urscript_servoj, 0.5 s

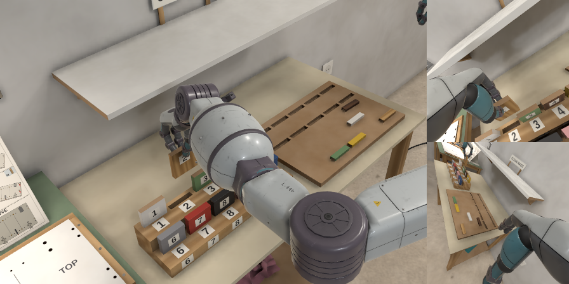R joints 11 62 39 118 88 -87 -19, 507 -531 1081, 0 0 -100, 83 55 1, 119, tips 21 -14 152, 30 130 154, 6 130 155. L joints 101 65 -77 90 71 -55 21, 823 445 1015, 1 1 -100, -99 13 -1, 10, tips 21 -43 153, 29 -73 155, 6 -73 155. Torso joints 472. Base. Camera 98 1066 1824, 53 -55 -64, -75 -66 -7
servoj([0.1858, 1.0885, 0.6860, 2.0514, 1.5378, -1.5265, -0.3393]) # right
rq_move(0) # right
set_thumb([0.021, -0.014, 0.152]) # right
set_index([0.030, 0.130, 0.154]) # right
set_middle([0.006, 0.130, 0.155]) # right
servoj([1.7621, 1.1359, -1.3502, 1.5772, 1.2447, -0.9646, 0.3722]) # left
rq_move(234) # left
set_thumb([0.021, -0.043, 0.153]) # left
set_index([0.029, -0.073, 0.155]) # left
set_middle([0.006, -0.073, 0.155]) # left
set_torso([0.472])
set_base([0.000, 0.000, 0.0000])

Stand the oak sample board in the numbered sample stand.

servoj([0.1864, 1.0901, 0.6867, 2.0516, 1.5383, -1.5275, -0.3384]) # right
servoj([1.7088, 1.1647, -1.3824, 1.5275, 1.2695, -0.8634, 0.3059]) # left
rq_move(255) # left
set_thumb([0.023, -0.060, 0.147]) # left
set_index([0.029, -0.061, 0.150]) # left
set_middle([0.006, -0.068, 0.152]) # left
